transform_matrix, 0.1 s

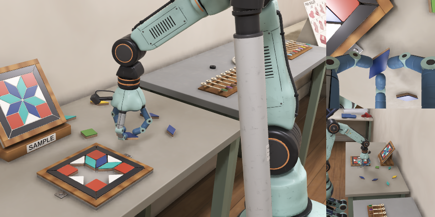R 358 92 43, 1 0 -100, 33 -95 1, 27, tips 0 -23 133, 18 10 133, -19 11 132. Base. Camera -327 894 597, 53 -75 -40, -80 -59 5
matrix: 0.945 0.326 0.013 0.358 0.326 -0.945 -0.003 0.092 0.011 0.007 -1.000 0.043; gripper: 0.027; thumb: 0.000 -0.023 0.133; index: 0.018 0.010 0.133; middle: -0.019 0.011 0.132
base: 0.000 0.000 0.000

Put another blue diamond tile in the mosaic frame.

matrix: 0.938 0.346 0.010 0.332 0.346 -0.938 0.004 0.149 0.010 -0.001 -1.000 0.043; gripper: 0.013; thumb: 0.000 -0.020 0.132; index: 0.016 0.008 0.132; middle: -0.017 0.008 0.131
